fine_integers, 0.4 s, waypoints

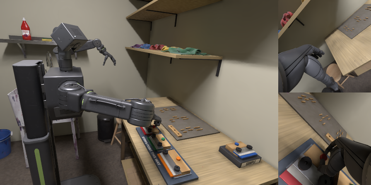R 546 -133 45, 0 0 -100, 100 4 0, 8, tips 15 24 91, 15 52 92, 5 38 53, -9 36 47, -18 35 43. L 378 449 372, 0 0 -100, -100 0 0, 81, tips 13 10 103, 18 -89 104, 3 -90 105, -11 -90 102, -24 -88 86. Base. Camera 95 -868 559, 39 87 -31, 92 -39 6
54624,-13310,4522,21771,22627,20,774,1484,2441,9055,1482,5184,9182,540,3767,5273,-894,3569,4685,-1841,3465,4281,37839,44926,37209,22195,-22195,2,8060,1263,1041,10328,1773,-8908,10424,336,-8958,10524,-1052,-9010,10210,-2364,-8789,8573,0,0,0

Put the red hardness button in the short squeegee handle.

54577,-13266,4163,21772,22626,18,990,1484,2240,9051,1484,5287,9183,542,3770,5266,-913,3590,4655,-1781,3383,4346,37839,44927,37212,22188,-22189,-9,8060,1263,1041,10328,1773,-8908,10424,336,-8958,10524,-1052,-9010,10210,-2364,-8790,8573,1,3,-1
